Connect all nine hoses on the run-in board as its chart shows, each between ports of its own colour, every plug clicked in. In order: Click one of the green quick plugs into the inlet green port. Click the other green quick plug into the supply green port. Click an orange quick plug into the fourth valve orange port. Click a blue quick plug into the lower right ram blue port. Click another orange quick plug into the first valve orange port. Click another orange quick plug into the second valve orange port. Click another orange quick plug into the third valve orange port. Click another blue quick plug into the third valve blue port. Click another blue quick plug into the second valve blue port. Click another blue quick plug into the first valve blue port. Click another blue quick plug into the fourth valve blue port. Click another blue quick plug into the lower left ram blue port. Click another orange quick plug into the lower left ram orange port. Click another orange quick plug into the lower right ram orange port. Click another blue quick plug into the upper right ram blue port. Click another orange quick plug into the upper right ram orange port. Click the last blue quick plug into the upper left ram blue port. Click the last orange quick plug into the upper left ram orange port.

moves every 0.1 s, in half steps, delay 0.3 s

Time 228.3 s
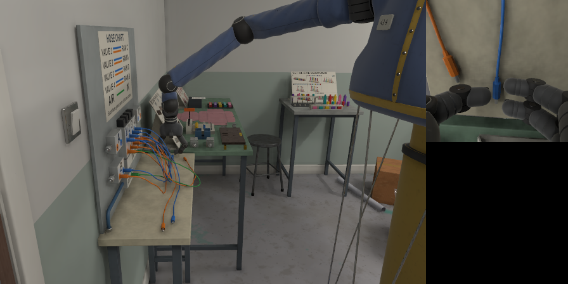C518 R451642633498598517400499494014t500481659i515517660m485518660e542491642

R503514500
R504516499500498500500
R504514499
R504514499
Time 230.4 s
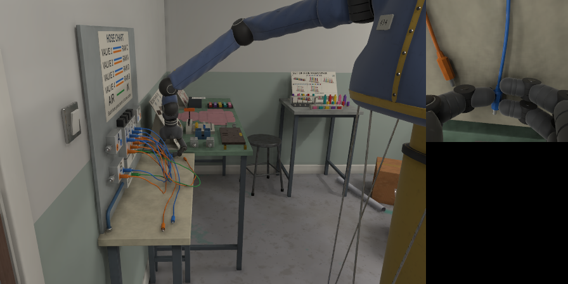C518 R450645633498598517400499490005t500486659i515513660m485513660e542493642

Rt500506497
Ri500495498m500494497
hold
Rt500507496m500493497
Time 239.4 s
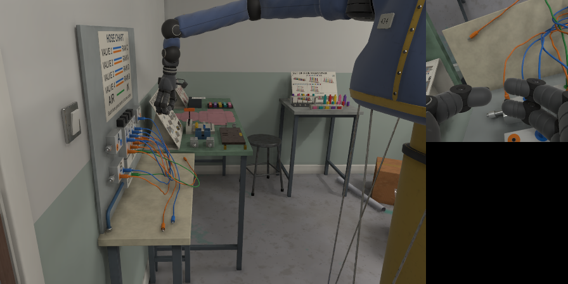C518 R450585613487599505465500406013t500482659i515518660m485517660e555466655

R534596514501540502500e476538483
R531596513501540502500e470534478
R530594515503540503500
R531594513503540503500
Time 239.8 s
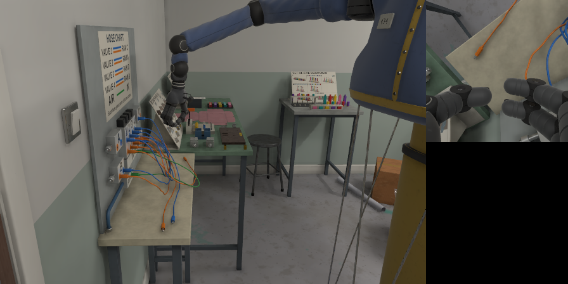C518 R458602618489599509439500421013t500482659i515518660m485517660e559471658

R530596512501538502500
R529592510501536502500
R526580510501532502500e464542468
R522564508501526502500
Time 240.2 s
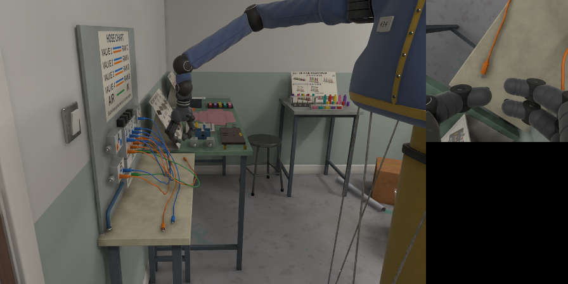C518 R464625622492599514417501445013t500482659i515518660m485517660e555480655

R515542506501518502500
R512528503501512502500
R507512499500506503500
hold
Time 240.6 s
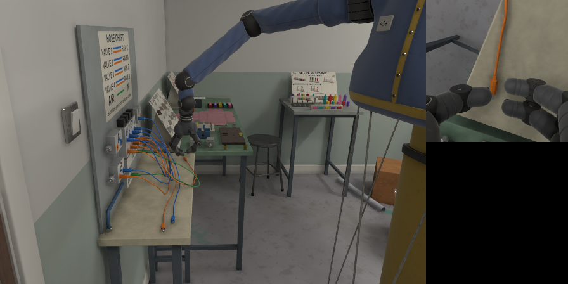C518 R468639624494599516408501461013t500482659i515518660m485517660e552484652

hold
hold
hold
hold
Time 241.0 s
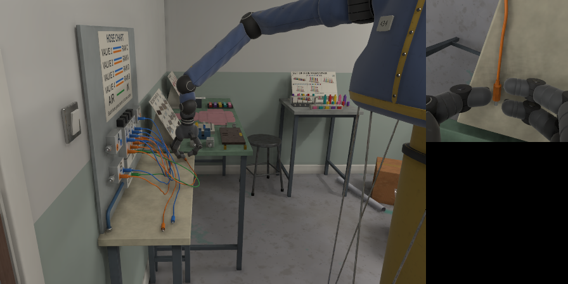C518 R469641625493598516406500465013t500482659i515518660m485517660e552486652

R503498500
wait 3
R503504500
R501510502
R500514503502502499500
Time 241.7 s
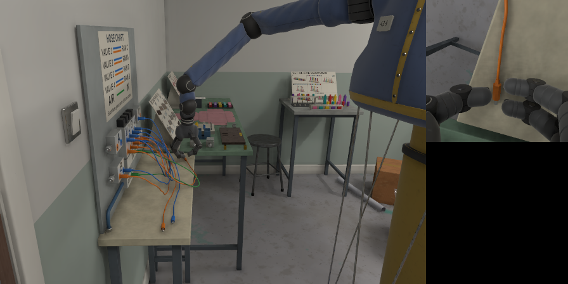C518 R469641625493598516407500465013t500482659i515518660m485517660e552486652

R501514502
R503514500
R503514500
R504514499
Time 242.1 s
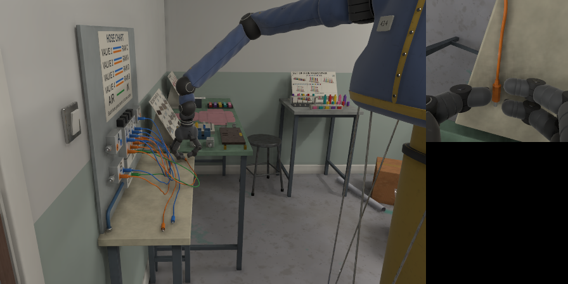C518 R468644626494598517406500465013t500482659i515518660m485517660e551487651

R503514497
hold
Ri500500501
R504502499t500504500i500497501m500496500
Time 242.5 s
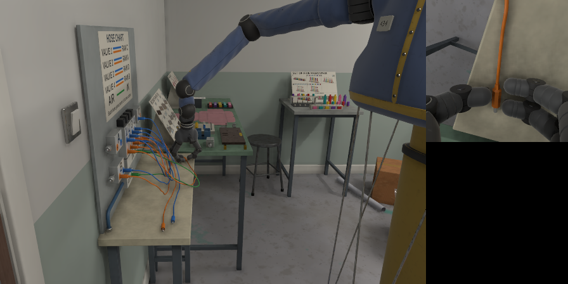C518 R468647626494598517406500465013t500482659i515518660m485517660e550489650

Rt500505500m500495500
R504502499500500500500i500496501m500495500
Rt500501500i500497501m500499500
Rt500498500i500496501m500501500
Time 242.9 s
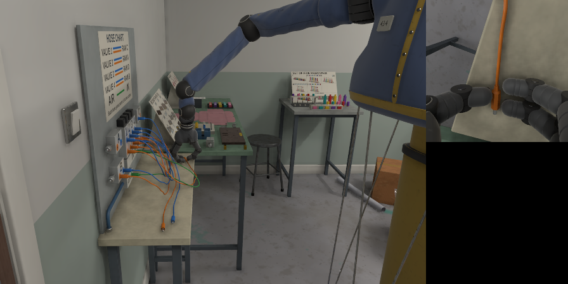C518 R468647626494598517406500465009t500483659i515515659m485516660e550489650

Rt500502498i500499500m500497499
R507500499t500503498
R507492499
R504482499
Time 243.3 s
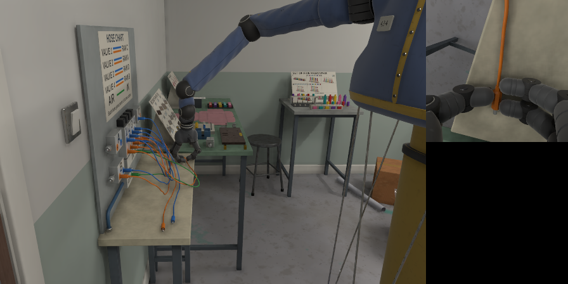C518 R468647626494598516406500465006t500484659i515511659m485514660e550489650

R503474497t500503499i500499500m500497499
R503472497i500498499m500496498
R503470497t500504498
R503468497t500505498i500497499m500495498e486500488
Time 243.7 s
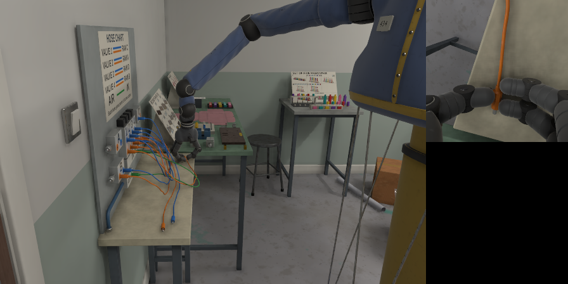C518 R468645626494598516406500465005t500485658i515513659m485513660e551488651

R503480497e479500483
R503492500t500506497i500496498m500494497e477510480
hold
Rt500507496i500495497m500493496
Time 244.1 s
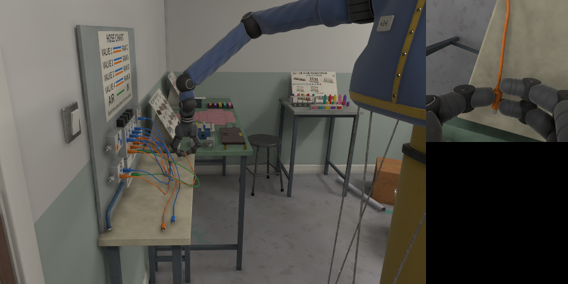C518 R468639626494598516406500465004t500486658i515512659m485513661e553486652

Ri500495498
hold
R503494497500498500500t500508495i500494497m500492496
R500486497500494500500
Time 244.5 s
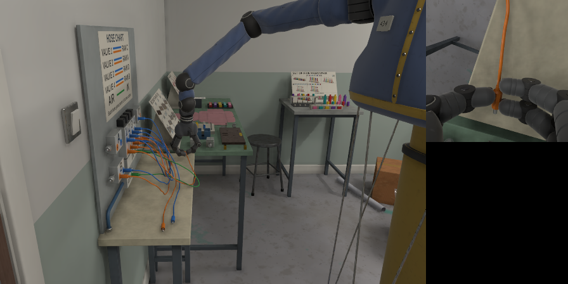C518 R468639626494598516406500465004t500486659i515512659m485513661e553485652

R496472495500486500500t500509495i500494497m500491496
R492458493500478500500
R487442490500472500500t500510494i500493496m500490495
R483430488498466501500
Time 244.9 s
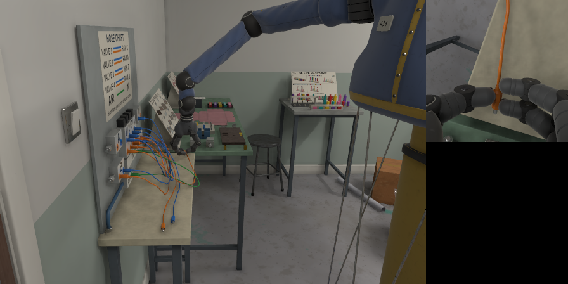C518 R468637626493598516407500462004t500486659i515512659m485513661e553484653

R483422488498462501500t500511493i500492496m500489494
R481422489500460500500t500512493e497476500
R477424488500460500500i500491495
R474426487500460500500t500513492m500488493
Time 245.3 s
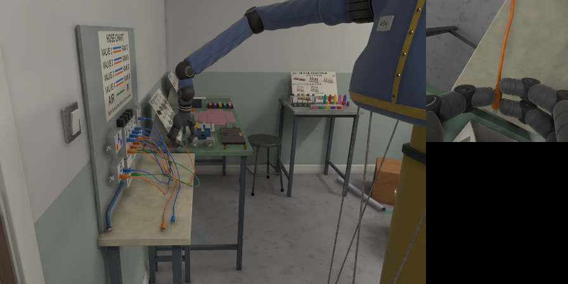C518 R464622624488598513420499440004t500486659i515512660m485513661e558479657

R472428484500460500500i500490495m500487493
R465430482498462501500t500514492
R462432482500462500500
R458434480500460500500t500515491i500489494m500486493
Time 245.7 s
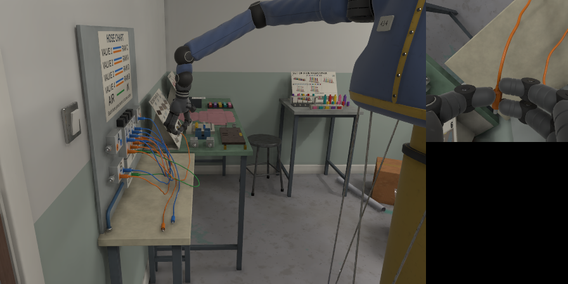C518 R459609622485598510439498421003t500486659i515511660m485513661e561474659

R457434478500460500500t500515490i500488493m500485492e462484474
R457438478498460501500e460484473
R456448477498462501500t500516489i500487493m500484491e455488469
R457466478500462500500e448496464
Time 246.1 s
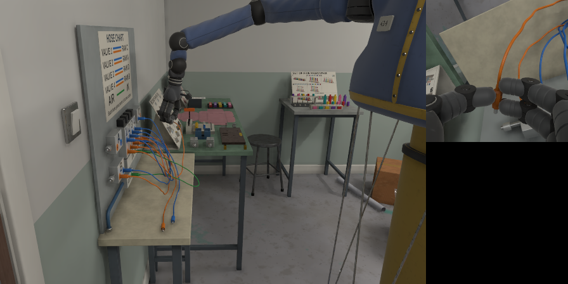C518 R450595618482598505464498407003t500487659i515511660m485513661e560470659

R458486483500466500500t500517488i500487492m500483490e445502460
R460504486500472500500e442508457
R466510489498480501500t500518488i500486492
R473510491498488501500t500517488i500487492
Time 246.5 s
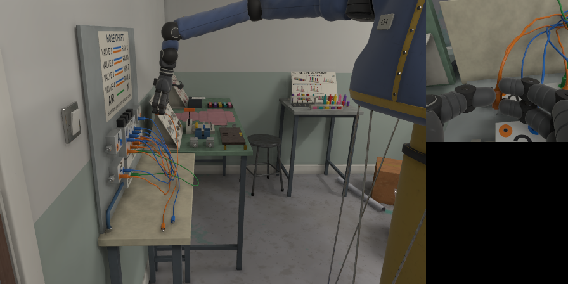C518 R440585614481598499492497400003t500487659i515511660m485513661e556466656

R482508497500494500500t500514491i500489494m500486493
R488502497i500490494
R495500497
hold
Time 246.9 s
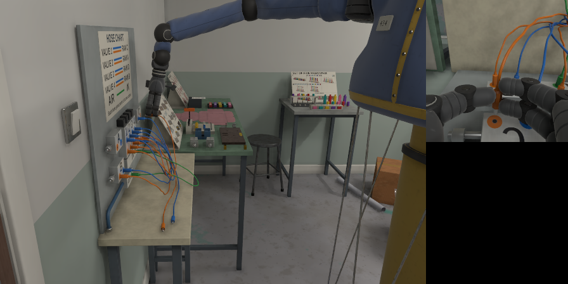C518 R432588613482598496505496400003t500487659i515511660m485513661e550466651

hold
hold
R500498497
R495498497
R492498496
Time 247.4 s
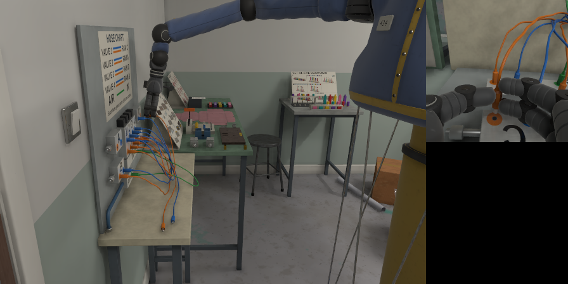C518 R430588613482598496505497400003t500487659i515511660m485513662e548466650

R493498498500502500500
R493498498
R493498498
R492498496
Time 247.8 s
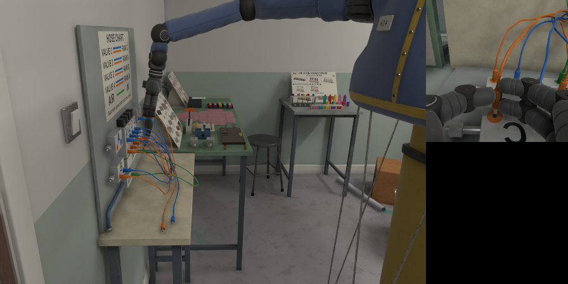C518 R429588612482598496505497400003t500487659i515511660m485513662e547466649

R495498497
R497498497t500515490i500488493m500485491
Rt500517488i500487492m500483490
Rt500519487i500485491m500482489
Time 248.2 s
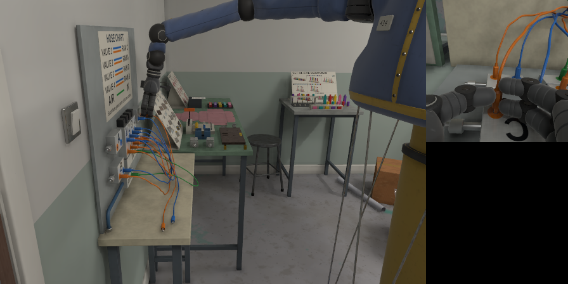C518 R427588612482598496504497400003t500487659i515511660m485513662e545466647

hold
R499498498
R495498497
R492496496
R489496496
R486496496
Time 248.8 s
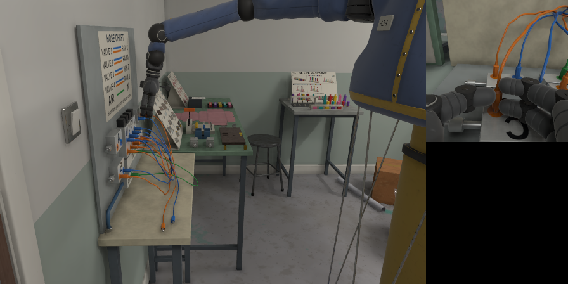C518 R426588613482598496504497400003t500487659i515511660m485514662e545466647

R483496495
R482496497
hold
hold
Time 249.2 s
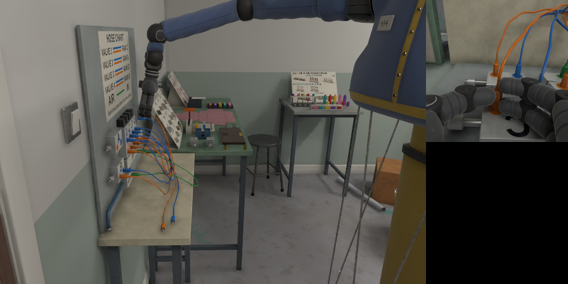C518 R425588612482598496504497400003t500487659i515511660m485513662e543466645

R504498499
hold
R503498497
hold
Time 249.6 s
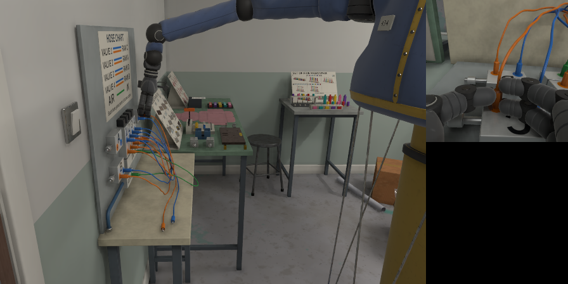C518 R424588613482598496505497400003t500487659i515511661m485514662e543467645

R502496496500500500500
hold
hold
R505496496
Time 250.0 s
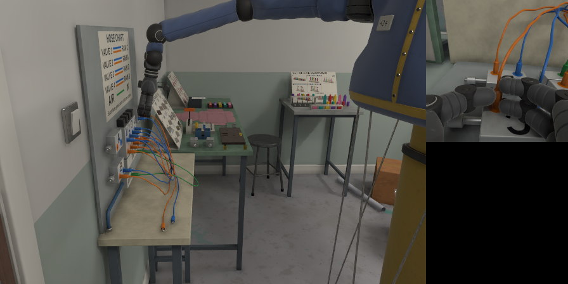C518 R424588612481598496505497400003t500487660i515511661m485513662e543466646

R507496497t500517488i500487492m500483490
Rt500509493i500493495m500490494
Rt500499498i500502498m500500497
Rt500495499i500506499m500504498
Rt500494499i500506500
Rm500504500
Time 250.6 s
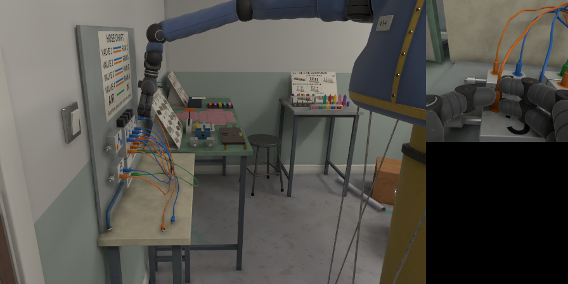C518 R424588612481598496505497400003t500487660i515511661m485513662e544466646

Rt500498500
hold
R505496496
R509484498
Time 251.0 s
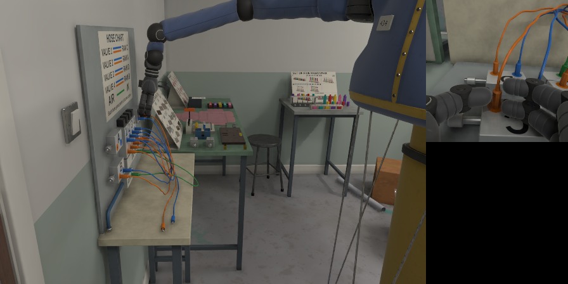C518 R425587612481598496505497400014t500481658i515517660m485517660e544466646

R515476496500498500500m500499500
R520478487500496500500
R526486469500490500500
R533488445499482498500
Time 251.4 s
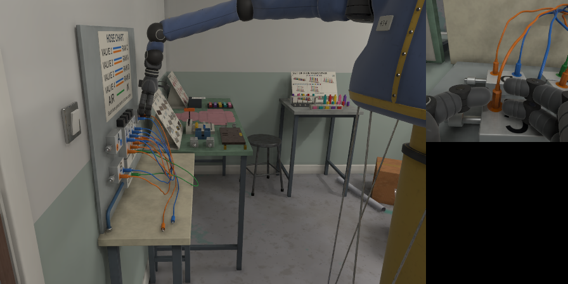C518 R425586612481598496505497400014t500481658i515517660m485518660e544466647

R540490422500474497500
R541494403502468499500
R541500391502466499500
R541502388500466500500e460502463
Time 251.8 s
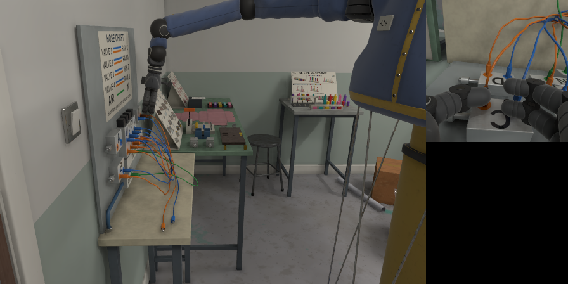C518 R431582605482598494515497401013t500481658i515517660m485517660e547465649

R540504386499468498500e457496463
R536506389499468498500e455504457
R535508387499466498500e451508455
R536512389502466499500e451514452
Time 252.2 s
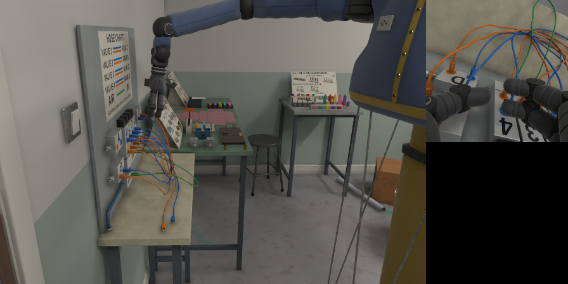C518 R438582585483598492535498406013t500481658i515517660m485517660e544464646

R532504387500466500500e450508448
R538514388500466500500e452516449
R536506389500468500500e452508446
R541508388499468498500
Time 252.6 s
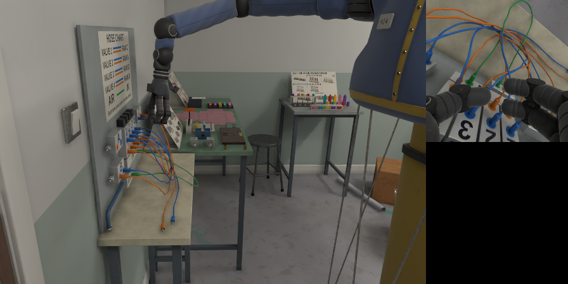C518 R445584559486598488559499419013t500481658i515517660m485517660e534463637

R543520391499466498500
R538526398500466500500
R536540404500466500500e454526437
R534556408500466500500e456532438
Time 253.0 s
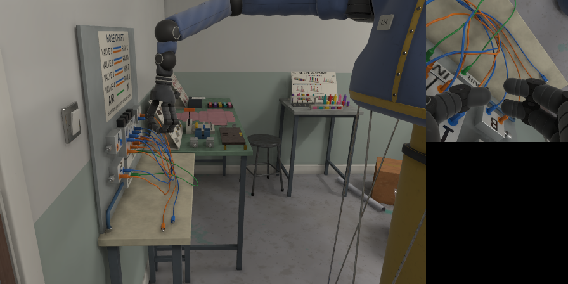C518 R452586539489598486575499434013t500481658i515517660m485517660e528462629

R534568414498468501500
R532576418498468501500
R529584428500466500500
R524590437500466500500e467558434
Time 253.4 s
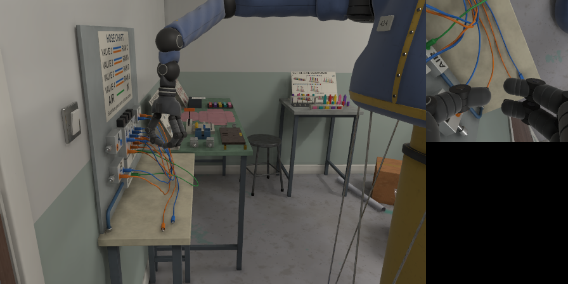C518 R460597516493599484590499457013t500481658i515517660m485517660e516468613

R520598448498468501500e474558442
R517604458500468503500e479560445
R517606466500468503500e483570447
R512592470498472501500e486564447
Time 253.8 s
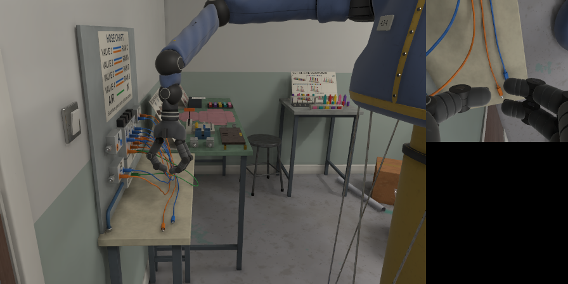C518 R465612503497599484597499477013t500481658i515517660m485517660e511475603

R511580476498476501500e491556456
R509554483500484503500
R507530489500492503500
hold
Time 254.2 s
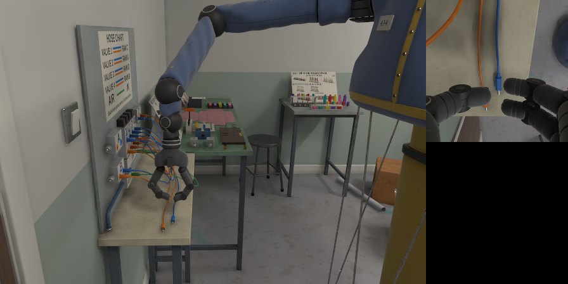C518 R468636495501599483600499502013t500481658i515517660m485517660e506487588

hold
R502498499500500500500
hold
hold
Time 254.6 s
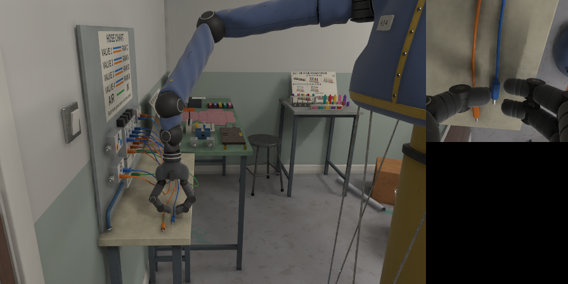C518 R468642493501599483600500508013t500481658i515517660m485517660e505490586

hold
R503506497500502500500
R500510497500504500500
R500514497500504500500
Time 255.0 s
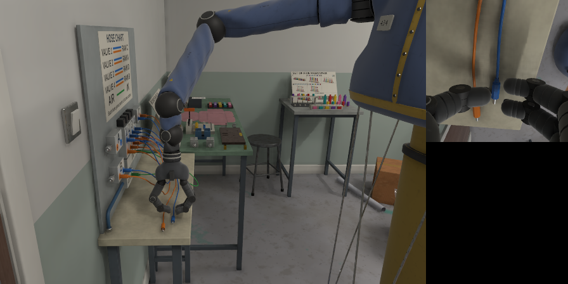C518 R468641493501599483600500508013t500481658i515517660m485517660e505489586

R502514496
R503516497500502500500
R503516497
R502516499
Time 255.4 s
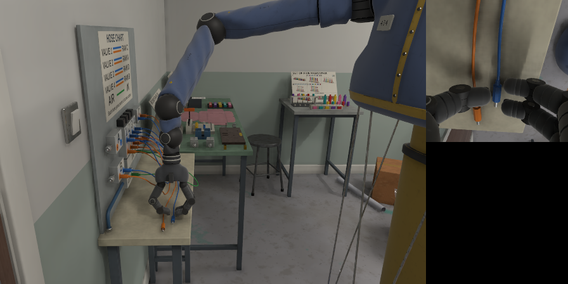C518 R468644493501598483600500506013t500481658i515517660m485517660e505492586

R503512497
R504506499
Ri500500501
Rt500504500i500497501m500496500
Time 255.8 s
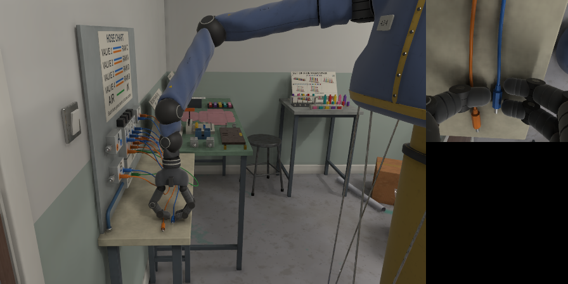C518 R468647492501598483600500505013t500481658i515517660m485517660e505493585

Rt500505500i500496501m500495500
R502502499m500495500
Rt500504500i500496501m500495500
Rt500499500i500496501m500501500
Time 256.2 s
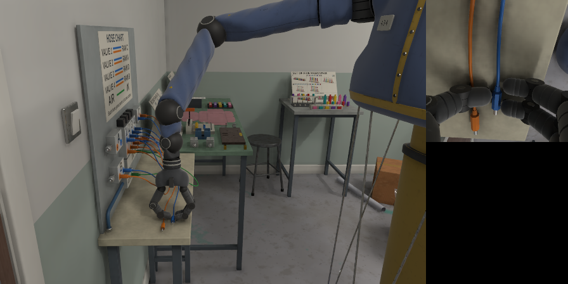C518 R468647492501598483600500505010t500483658i515515659m485515660e505494585

Ri500496501
Rt500503498i500498499m500496498
hold
R503500497
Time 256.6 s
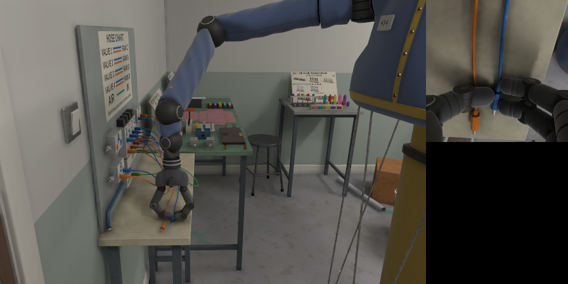C518 R468647493501598483600500505005t500484659i515511660m485513660e505494585

R503492497
R503482497
R503474497
R504472499
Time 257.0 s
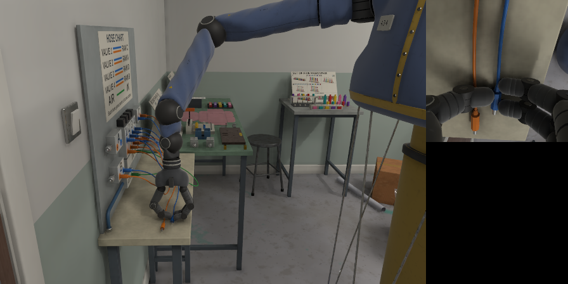C518 R468647492501598483600500505004t500485658i515511659m485512660e505494585

R504470499t500504498i500498499m500495498
R503470497t500505498
R500480497t500505497i500497498
Rt500506497m500494497
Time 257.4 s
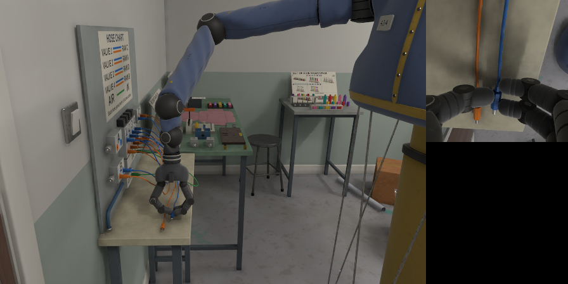C518 R468642493501598483600500505004t500485658i515511659m485512660e506491587

Ri500496498
Rt500507496m500493496
R504500499i500495498
Rt500508496m500492496
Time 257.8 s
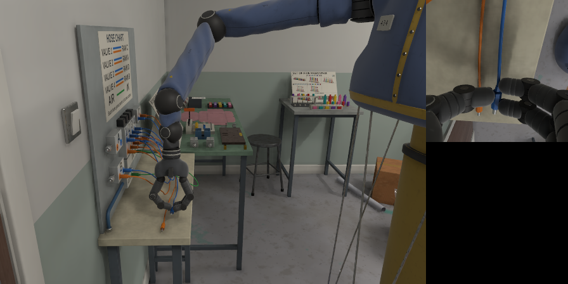C518 R468639492501598483600500505004t500486658i515511659m485513661e506489588

R504500499
Rt500509495i500494497m500491495
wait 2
R503494500501504502500t500510494i500493496m500489494
R501486502501510502500e500504500
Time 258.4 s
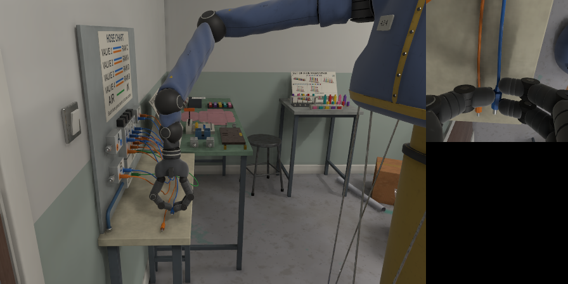C518 R468639493501598483600500505003t500486659i515511660m485513661e506489588

R497474503500518500500e503496510
R495464504500526500500t500512493i500491495
R492452509500532500500
R492446509500538500500m500487493
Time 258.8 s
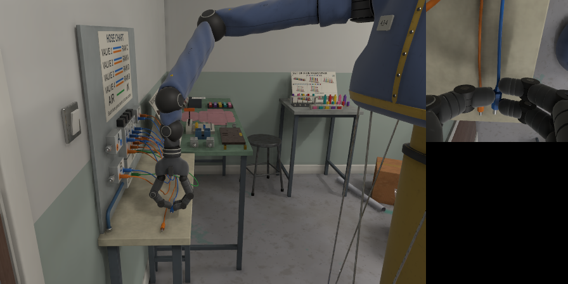C518 R468637493500599483600500500003t500486659i515511660m485513661e506488588

R489442509502540499500t500513492i500490495
R491444508502540499500
R489442509502540499500t500514491i500489494m500486492
R490444510502540499500t500515491e507484518
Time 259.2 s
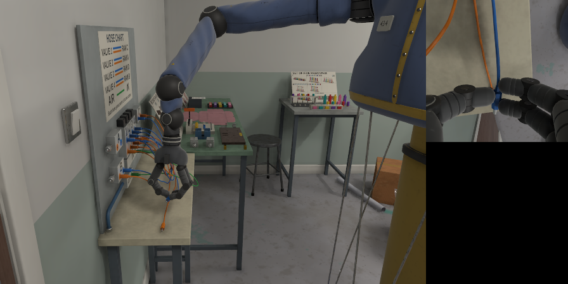C518 R465627495496598483597500476003t500486659i515511660m485513661e507484594

R488444510501540502500m500485492
R486448511501540502500t500516490i500488493
R481452515502538499500
R473456521502538499500t500517489i500487492m500483490
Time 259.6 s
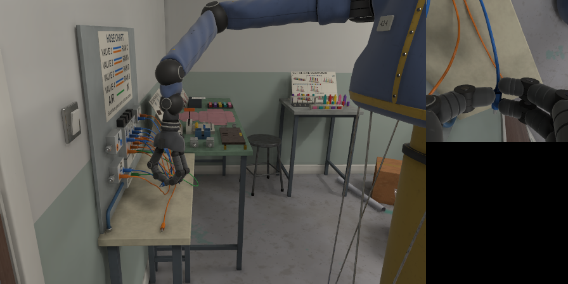C518 R462615498491598485586500449003t500486659i515511660m485513661e509480599

R470462527502540499500
R468464528502540499500
R468464528500540500500t500518488i500486492m500482490e503494507
R468464528501540502500
